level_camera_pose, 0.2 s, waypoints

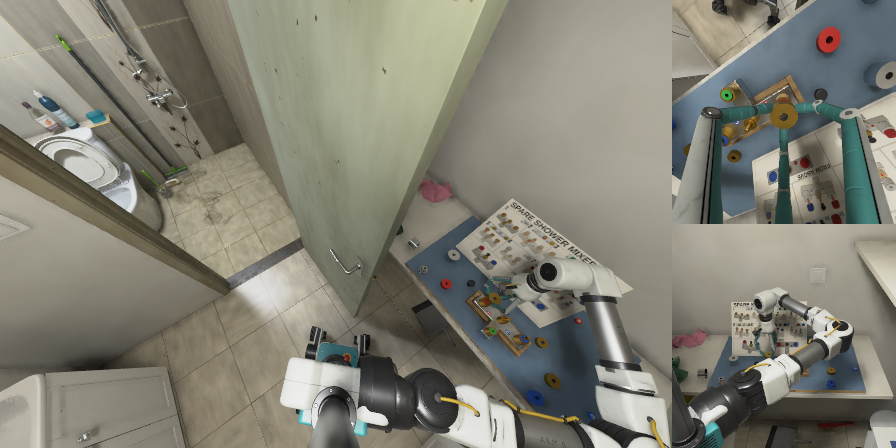R 581 856 185, 0 100 0, 46 0 89, 37, tips 0 -25 198, 21 12 198, -22 12 199. Base. Camera 1834, -1 86 51, 100 1 0
R645714296500600500546500589037t500500500i500500500m500500500 B500500500

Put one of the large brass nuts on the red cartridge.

R645715296500600500546500589022t500520494i471482488m531482487
